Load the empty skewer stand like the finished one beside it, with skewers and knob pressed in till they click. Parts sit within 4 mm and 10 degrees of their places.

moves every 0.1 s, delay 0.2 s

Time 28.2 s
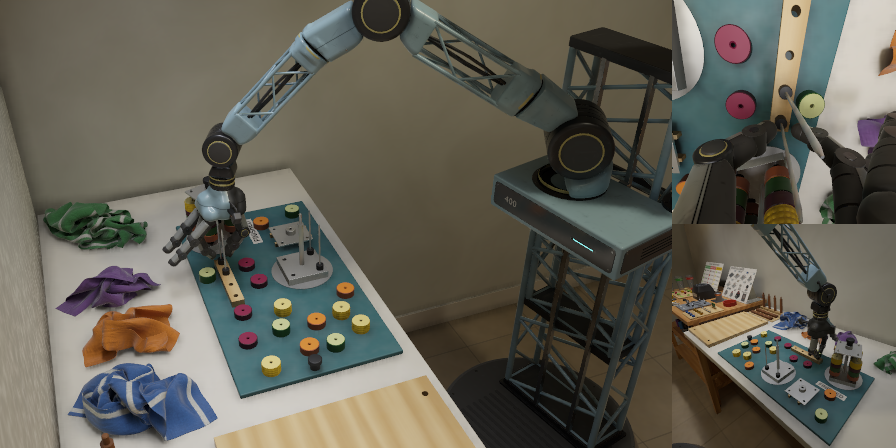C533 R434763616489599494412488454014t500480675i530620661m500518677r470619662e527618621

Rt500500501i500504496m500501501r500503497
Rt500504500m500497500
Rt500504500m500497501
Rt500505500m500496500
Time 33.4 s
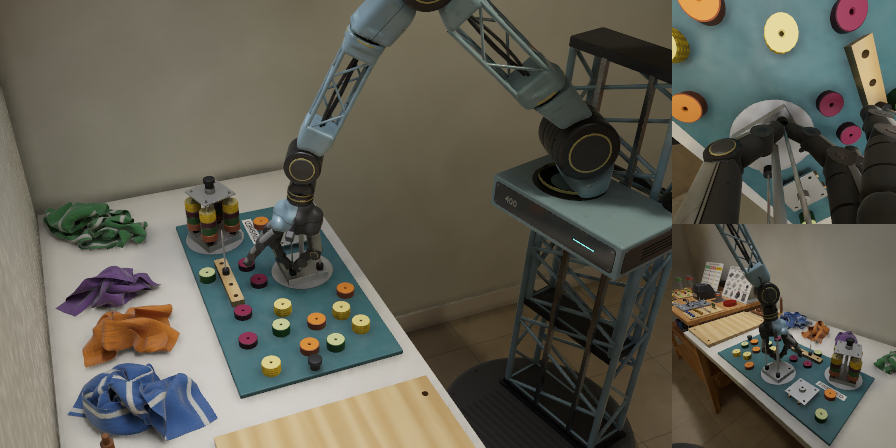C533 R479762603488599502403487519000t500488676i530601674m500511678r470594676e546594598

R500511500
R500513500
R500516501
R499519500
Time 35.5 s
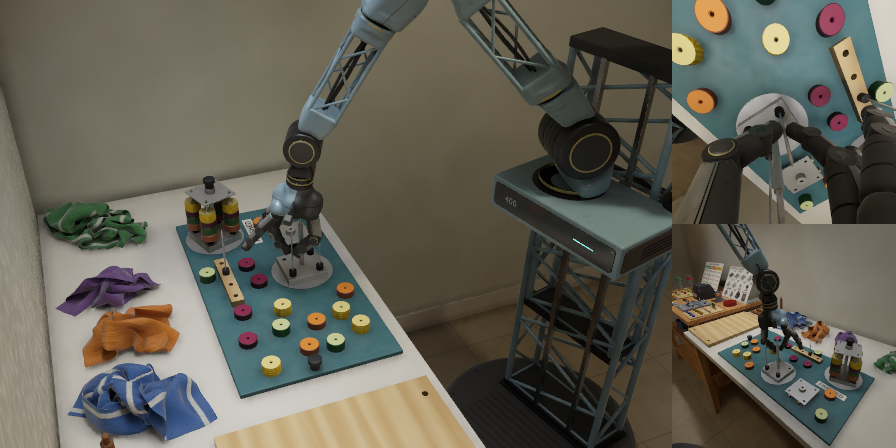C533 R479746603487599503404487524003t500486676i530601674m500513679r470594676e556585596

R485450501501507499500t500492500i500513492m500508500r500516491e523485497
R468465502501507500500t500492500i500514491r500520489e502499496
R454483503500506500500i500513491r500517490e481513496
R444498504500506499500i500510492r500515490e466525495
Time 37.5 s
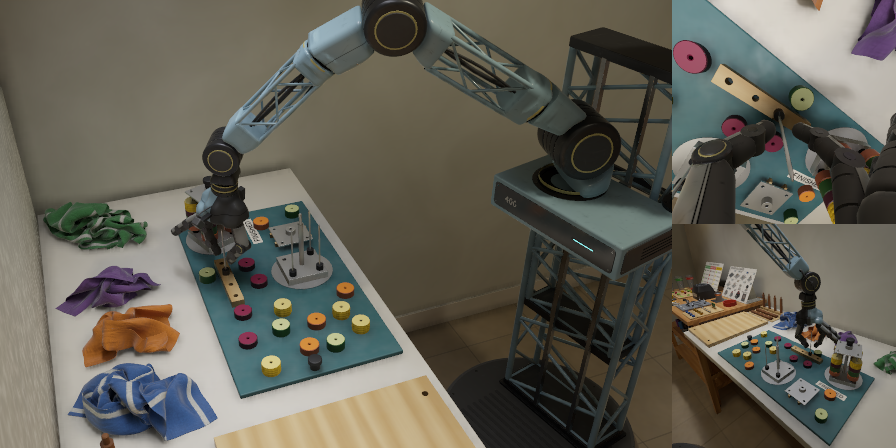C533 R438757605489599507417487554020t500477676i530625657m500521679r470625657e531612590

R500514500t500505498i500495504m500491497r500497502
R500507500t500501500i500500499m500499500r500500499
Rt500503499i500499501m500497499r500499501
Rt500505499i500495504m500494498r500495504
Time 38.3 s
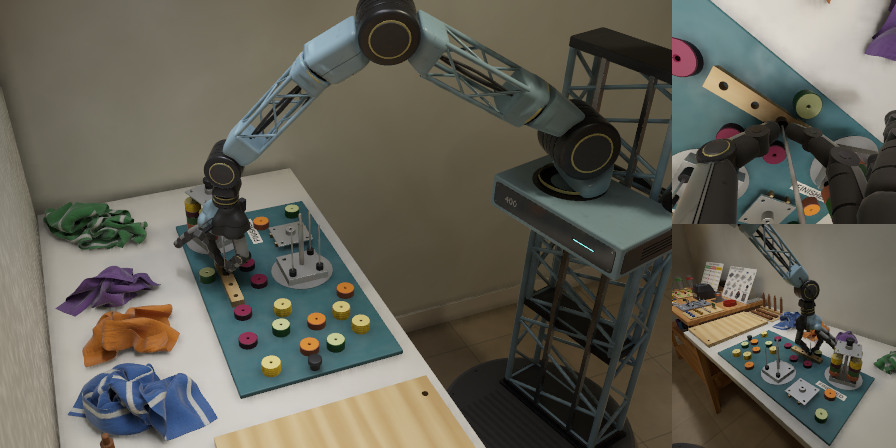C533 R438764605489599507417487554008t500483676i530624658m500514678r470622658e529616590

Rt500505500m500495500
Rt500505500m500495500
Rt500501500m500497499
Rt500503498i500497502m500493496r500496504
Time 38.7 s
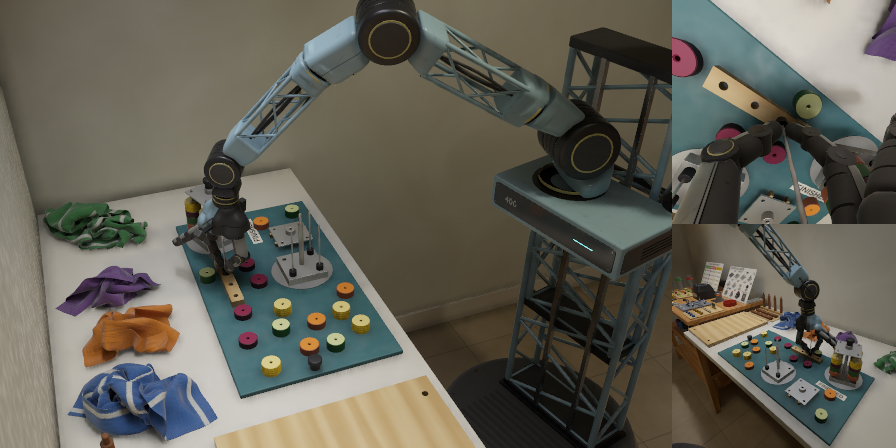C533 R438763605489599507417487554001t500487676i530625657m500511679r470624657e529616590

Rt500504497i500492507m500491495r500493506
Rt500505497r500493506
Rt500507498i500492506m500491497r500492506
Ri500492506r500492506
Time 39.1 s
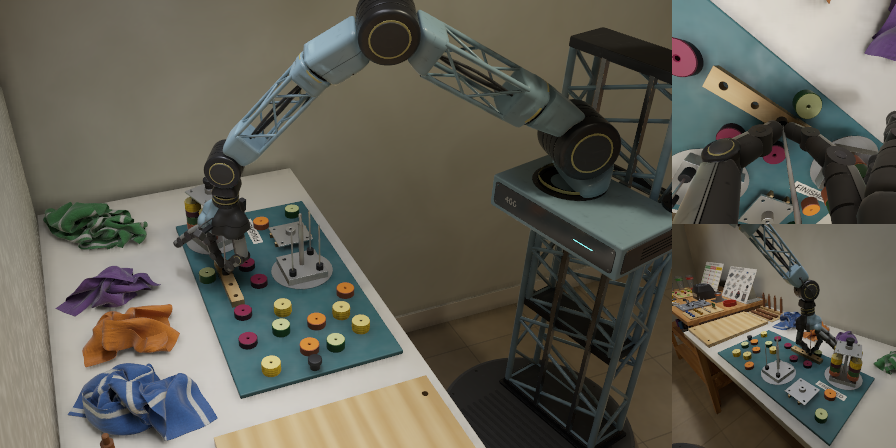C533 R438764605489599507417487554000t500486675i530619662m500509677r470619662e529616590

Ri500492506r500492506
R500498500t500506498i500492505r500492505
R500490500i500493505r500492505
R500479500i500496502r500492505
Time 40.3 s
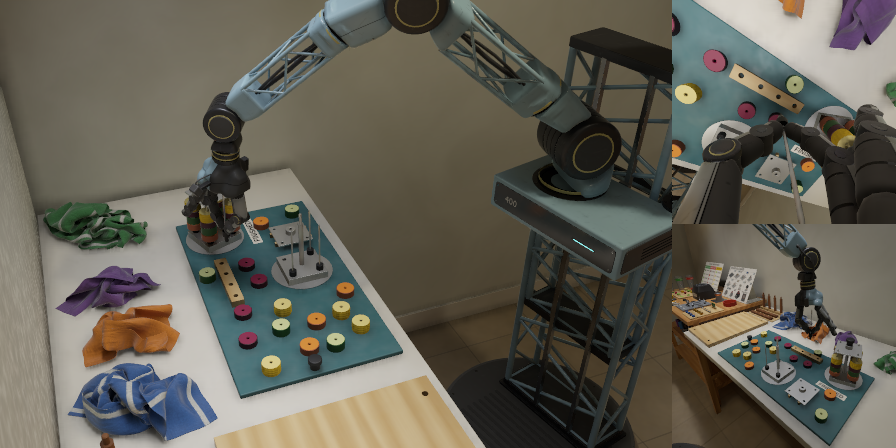C533 R442735607490599508426487566000t500487676i530602674m500510678r470599675e542599588

R521509508501519500500
R520510508501519500500
R520511507500519500500
R520511508500519500500
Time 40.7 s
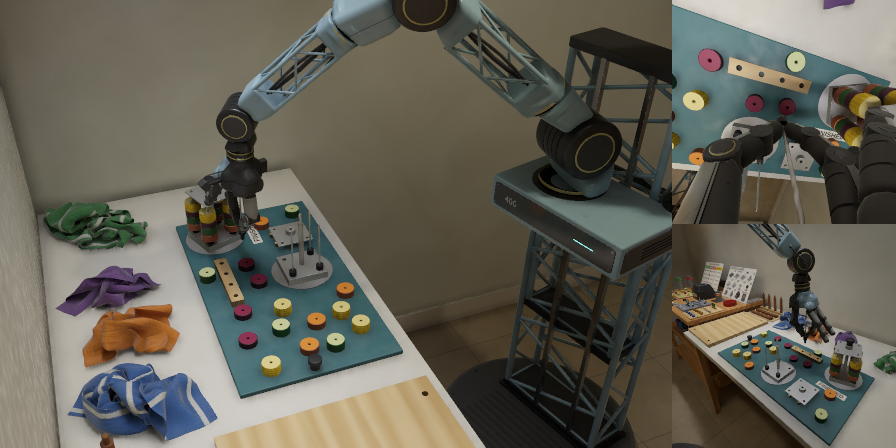C533 R451738610493599511448487584000t500487676i530606672m500510678r470599675e544598584

R520511508500519499500
R520511507501518499500
R519512508501518500500
R520511507500518500500
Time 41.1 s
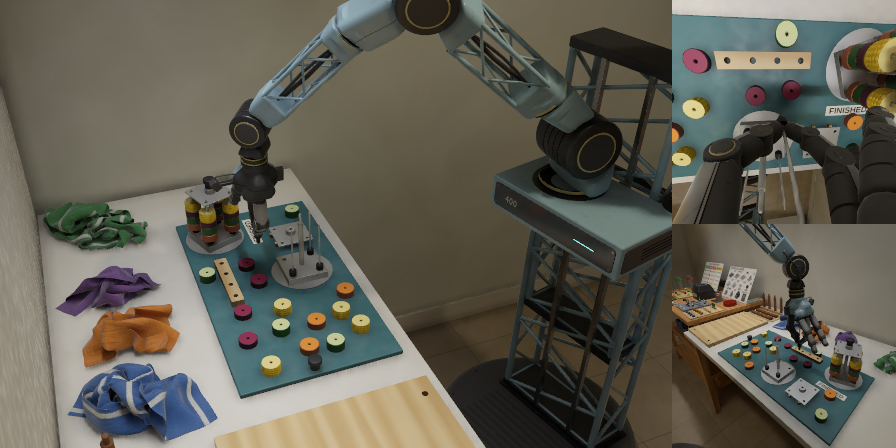C533 R459743614497599512473487595000t500487676i530606672m500510678r470599675e545598580

R519511507500519500500
R519513507500519500500
R517514507500518500500
R514514506500516499500
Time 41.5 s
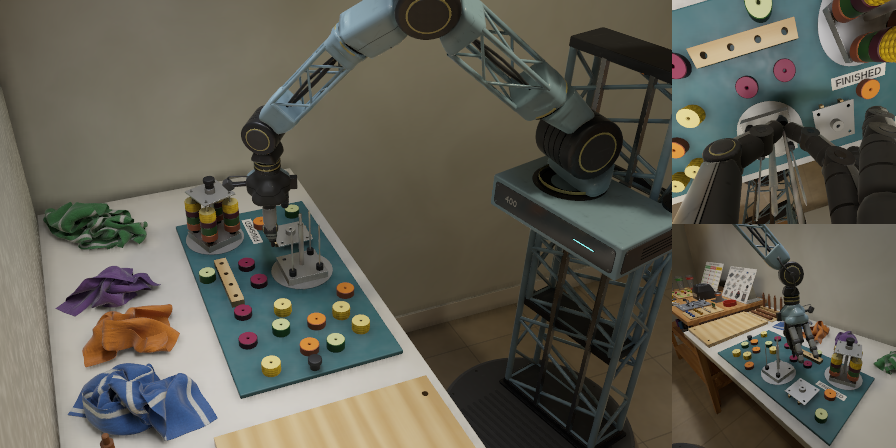C533 R467748617500599512500488599000t500487676i530606672m500510678r470599675e545599577

R509513504501511499500
R505511502501507500500
R502506500
R501502500500501500500
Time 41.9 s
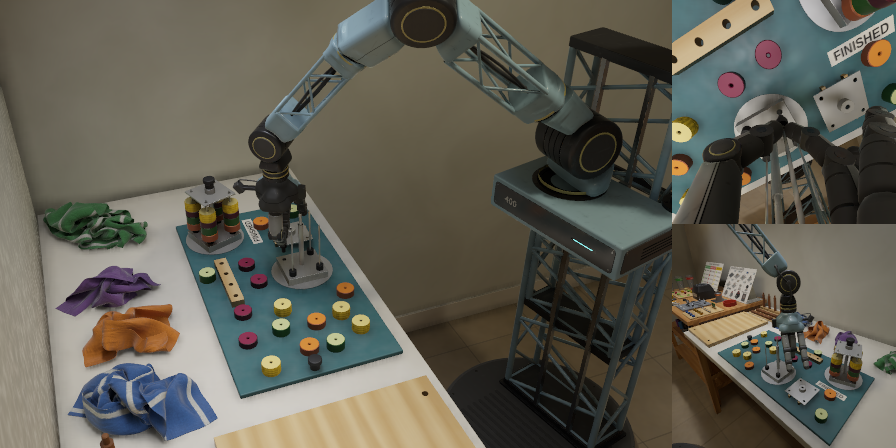C533 R472754618502599513517487598000t500487676i530606672m500510678r470599675e543602575

hold
hold
R499503500499500500500
R499506500
R499508500499500501500
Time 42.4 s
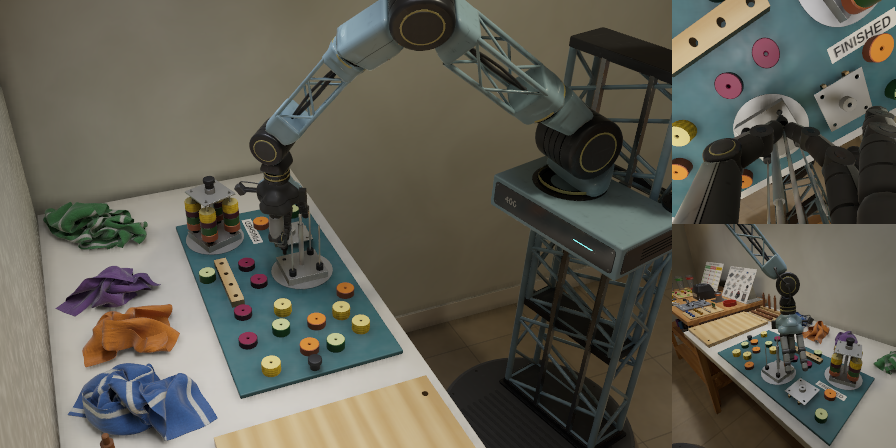C533 R472755618502599513518487597000t500487676i530606672m500510678r470599675e542603575

R500507500499500501500
R500507501
R500508501
R500510499
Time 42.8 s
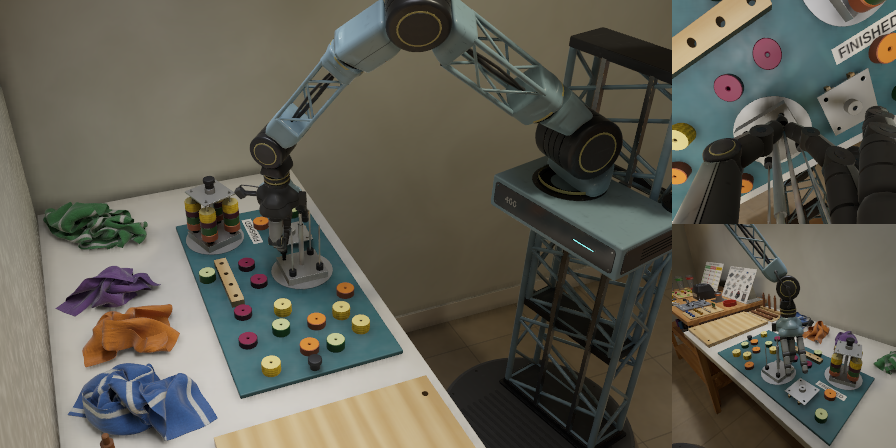C533 R472758619502599511518489598000t500487676i530606672m500510678r470599675e541604577

R501510499
R500507500
hold
hold
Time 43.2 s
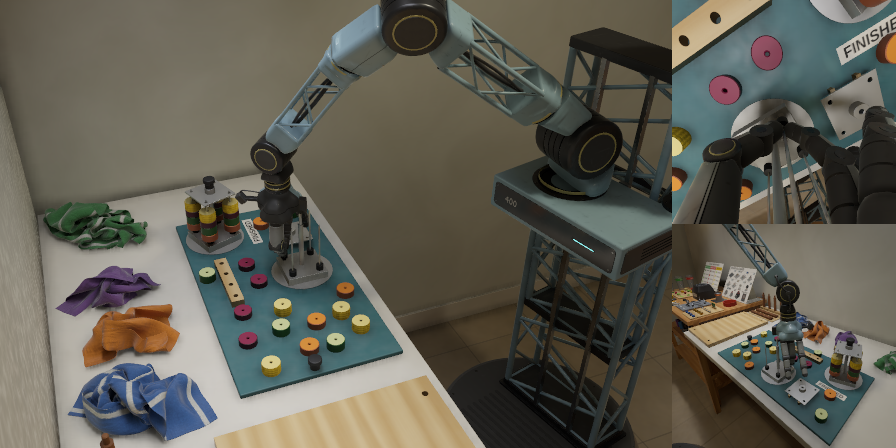C533 R472762618502599511518489598000t500487676i530606672m500510678r470599675e539607577

hold
R500504500
R500508500
R500511500
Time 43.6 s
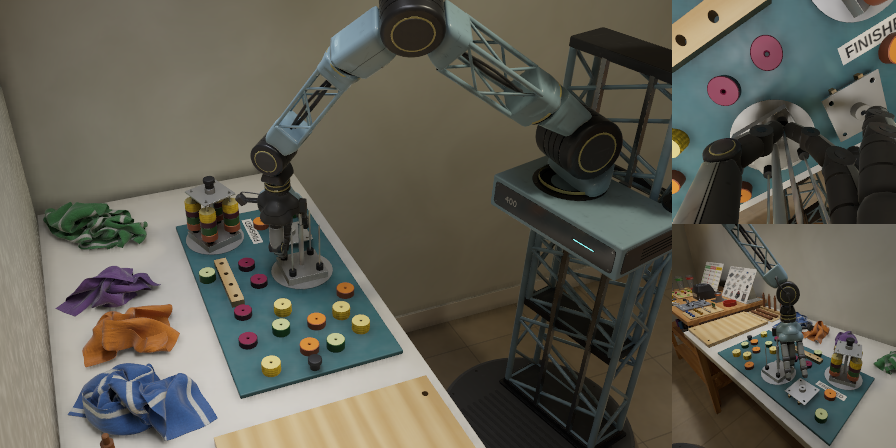C533 R472762618502599511518489598000t500487676i530606672m500510678r470599675e538607577

R501513500
R500516500
R500519500
R501519500
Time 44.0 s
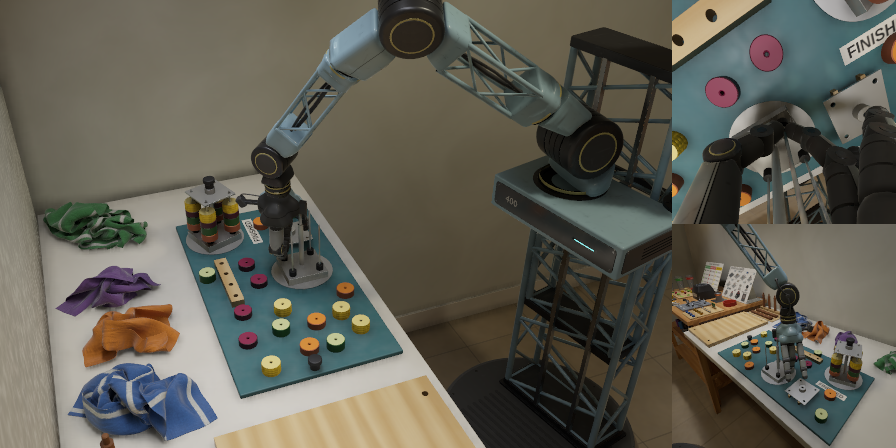C533 R471763618501599511519489598000t500489675i530606672m500511677r470599675e538608577

R501518501
R501512501
R501506501
R501500501
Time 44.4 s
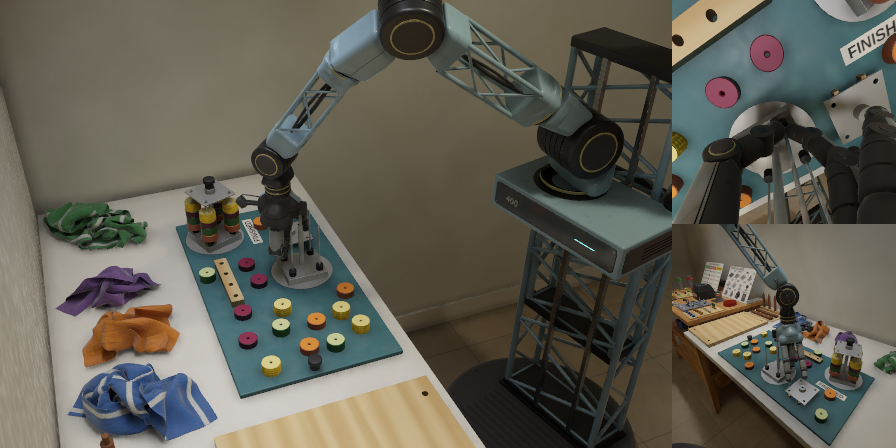C533 R471764618501599511519489598000t500489674i530606672m500511677r470599675e538608577

R501495501
R501495500
hold
hold
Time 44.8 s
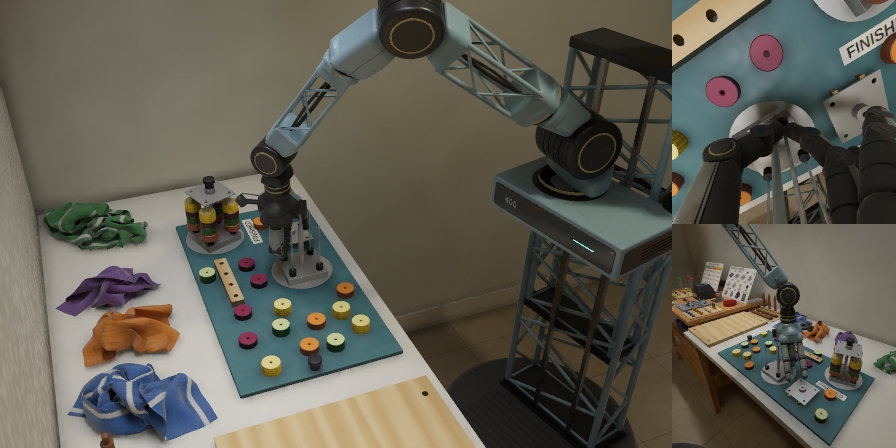C533 R472762619502599511519489598000t500487676i530606672m500510678r470599675e539607577

R500498500
R500497500t500505498m500493497
R500493500t500502499i500501500m500498499
R500487500t500499500m500501500
R500476500
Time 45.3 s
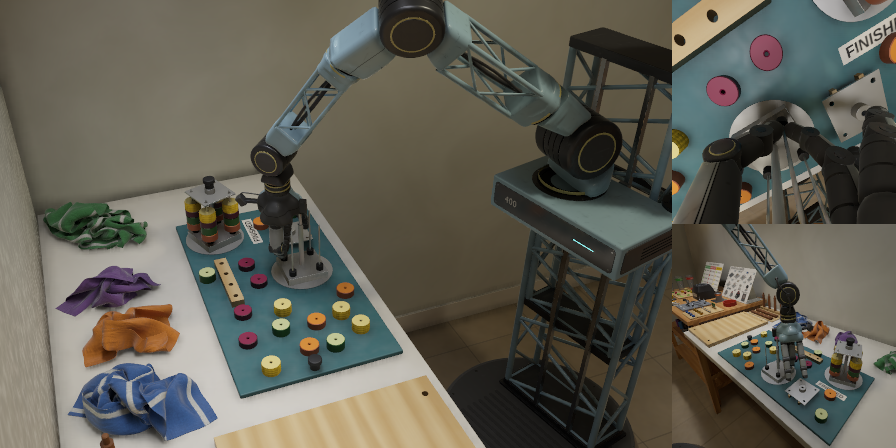C533 R472762619502599511518489598000t500487676i530606672m500510679r470599675e539606577

R500466500499501500500t500499500i500500501m500501500
R500456500498502500500t500499500i500498502m500501500
R500451501498502500500t500497500i500499501m500503500
R498451506t500494500i500507495m500507500r500508495
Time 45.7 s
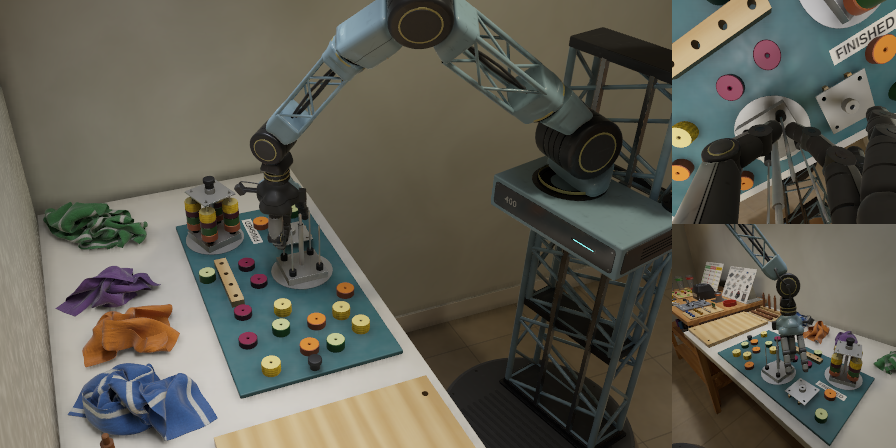C533 R471751619501599510519490598003t500486676i530607671m500512679r470599675e546599577

R495457513499502500500t500492499i500513491m500508499r500514491
R489481526498502500500i500510493r500519487
R485507538498502499500t500501500i500514489m500499500r500515489
R482525544498502499500t500499500m500501500r500512491
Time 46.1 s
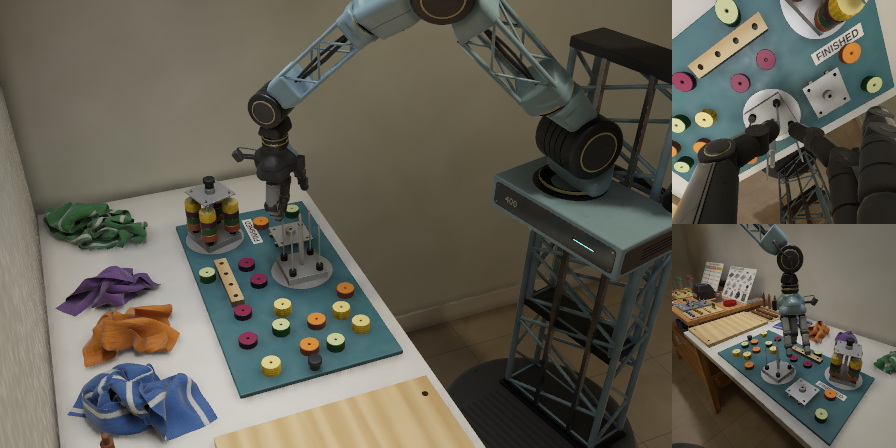C533 R470731622501600508522492597015t500480676i530611668m500518678r470608669e552592581

R483529543t500496500i500509492m500504500r500507494
R485529541498502501500t500492500i500505496m500508500r500504496
R484530540t500489500i500505496m500511500r500501499
R484531541498502501500t500488500i500505496m500512500r500505496
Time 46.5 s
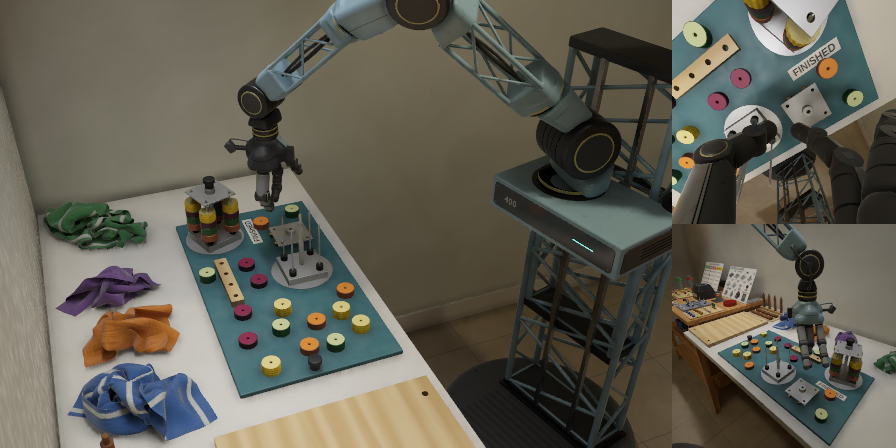C533 R463741640502600506524494597020t500477676i530619662m500521678r470623659e539602593

R484530540t500488500m500512500r500505496
R486526538499502502500
R488523531
R492519520499501501500
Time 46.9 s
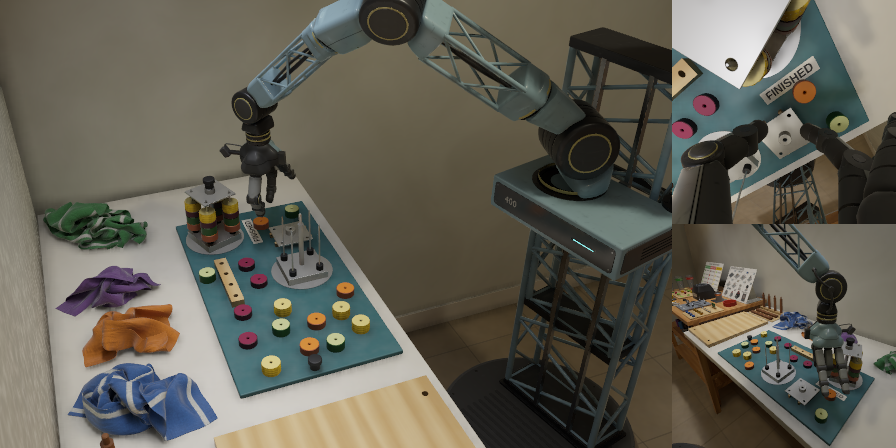C533 R456753657502600503527496596047t500464676i530624658m500534678r470625657e529614605

R496514510
R499507503
hold
hold
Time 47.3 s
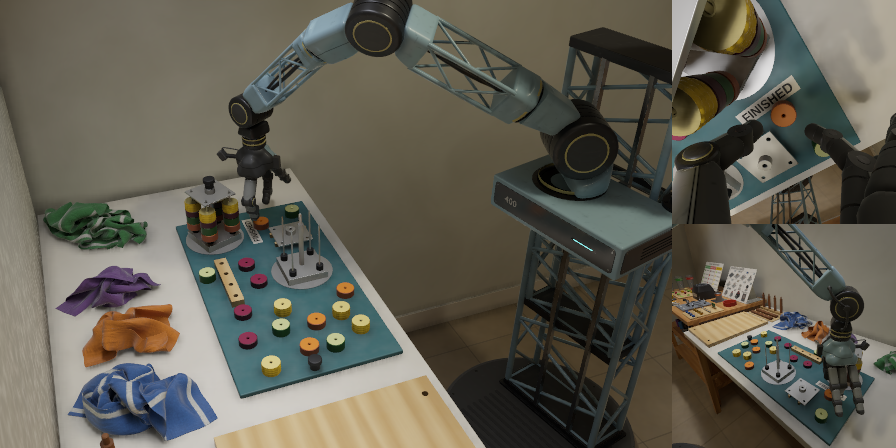C533 R453761664501600502528498596053t500461676i530625657m500537678r470623658e525619610

hold
R500507500
R499514500
R499521500
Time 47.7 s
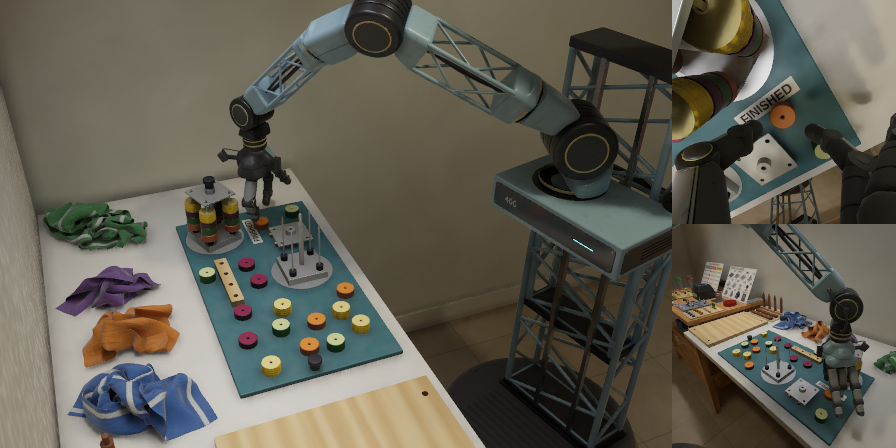C533 R453761664501600502528498596053t500461676i530625657m500537678r470623658e525620610

R499522500t500502500m500498500
R500518500t500505500m500494500
R500511500t500509500m500491500
Rt500507500m500498500
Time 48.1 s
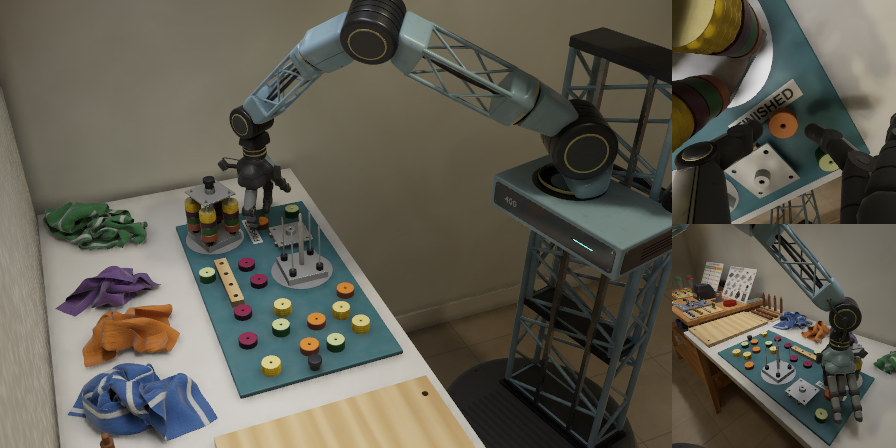C533 R453769664501600502528498596052t500462676i530625657m500536678r470623658e522625612

Rt500504499i500498502m500494498r500500499
R500501500t500506498i500494505m500490497r500496503
Ri500493506r500492506
R500499500t500506499i500493506r500492506
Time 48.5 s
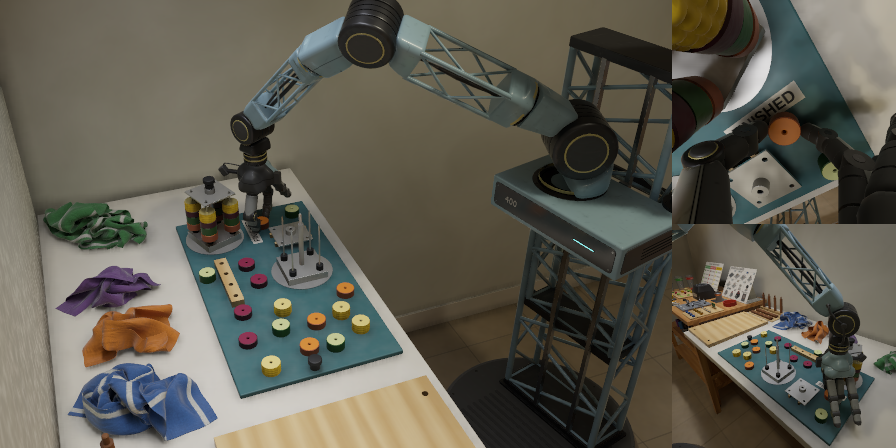C533 R453771664501600502528498596039t500468676i530624658m500530678r470621660e522626612

R500492500i500492506r500495504
R501482498i500492506r500498501
R503469493500498500500i500492506
R505459487500497500500i500492505
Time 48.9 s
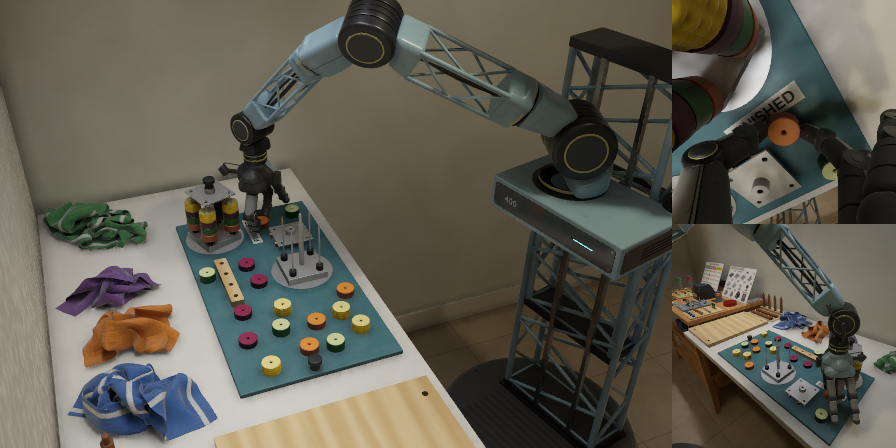C533 R452769664501600502528498596036t500469675i530614666m500528677r470608670e523623611

R509458478500497500500i500494504r500502498
R512462469500497500500i500498501
R515468463500497500500i500497502
R516471461500497499500
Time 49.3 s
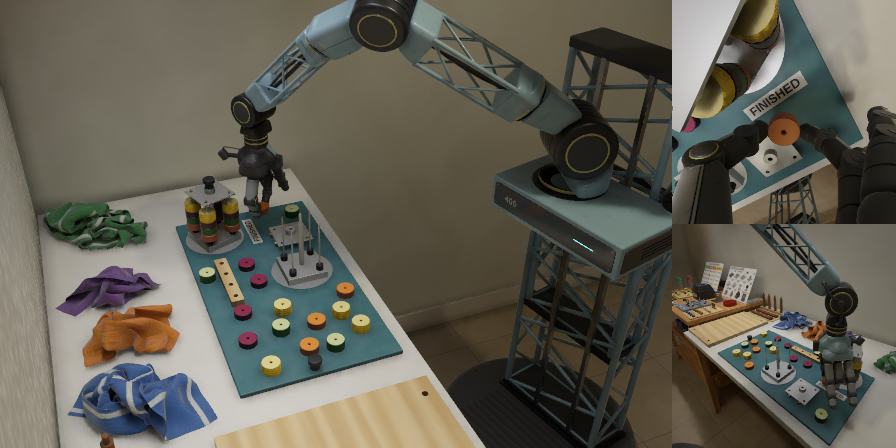C533 R455753657500600502524498597036t500469676i530606671m500528677r470603674e531610604

R516473460500497499500
R516473459500496499500
R517473459500496499500
R516474460500497499500i500501499
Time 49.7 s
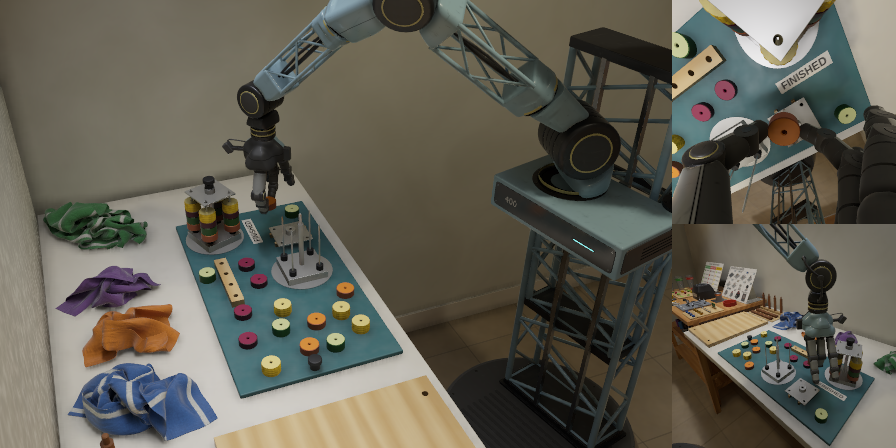C533 R462741641500600502520498598036t500469676i530604673m500528677r470602674e542598594

R515477462500497499500
R514481465500497499500
R510492475i500498501
R506502485
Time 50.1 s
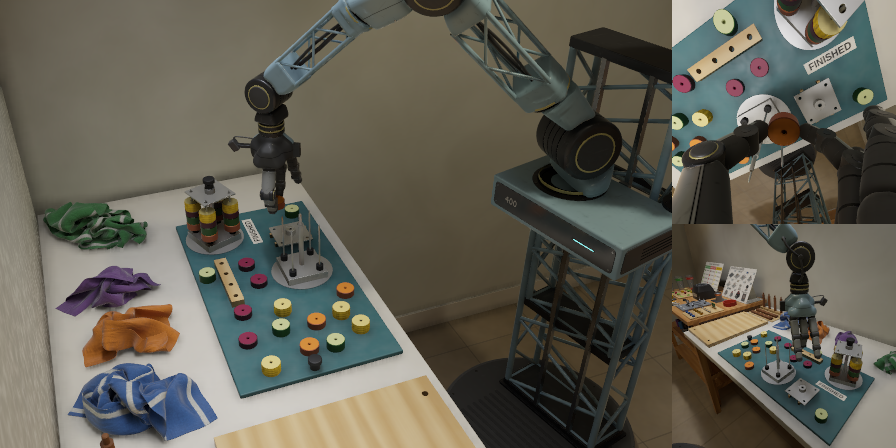C533 R469731624500600502515498599036t500469676i530604672m500528677r470602674e553589586

Ri500496502
hold
R501500500499499500500
Ri500497501r500506496
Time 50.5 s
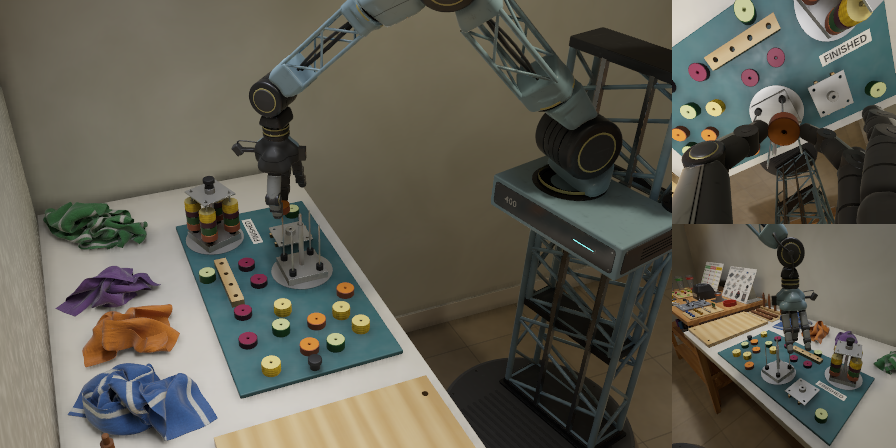C533 R471731619501600503514497599036t500469676i530601674m500528677r470602674e554588584

R500500500500500500500
hold
Ri500497501
R500501500
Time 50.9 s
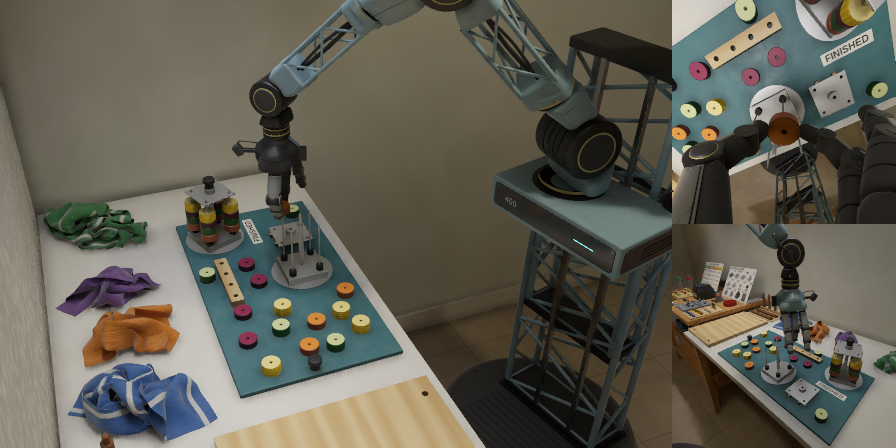C533 R472731619500600502514498599036t500469676i530598675m500528677r470602674e554588584

R500507500
R501513500
R501519500
R500523500
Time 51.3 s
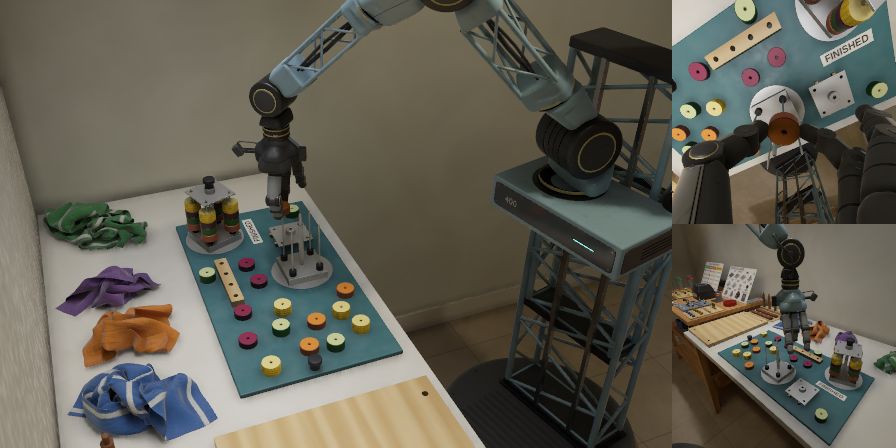C533 R472733619501600502514498599036t500469676i530595676m500528677r470603674e553590584

R500533500
R500543500
R500546501
R500543500t500504499m500495499r500504497
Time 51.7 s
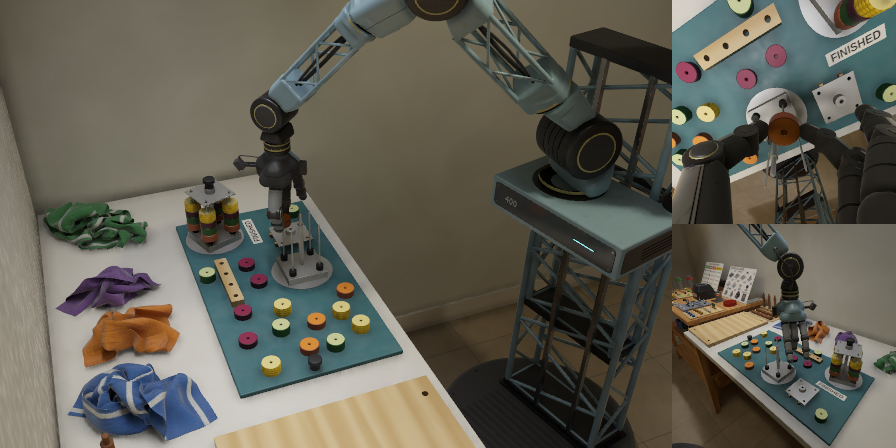C533 R472744619501600502514498599036t500469676i530595676m500528677r470603674e546596584

R501533500t500501500m500498500r500502499
R501521500t500499500m500501500r500501500
R500509500
Rt500499500
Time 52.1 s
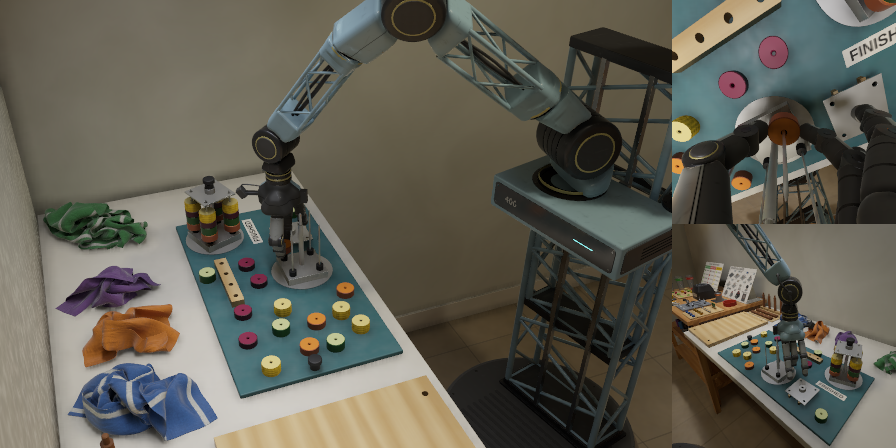C533 R472761619501600502514498599037t500469676i530595676m500529678r470602674e538604585

R500500500t500499500m500501500r500499500
Rt500496500i500505497m500503500r500504498
R500498500t500495500m500505500r500503498
R500489500500499500500i500510495m500504500r500507496
R500477500500498500500i500517491r500513491
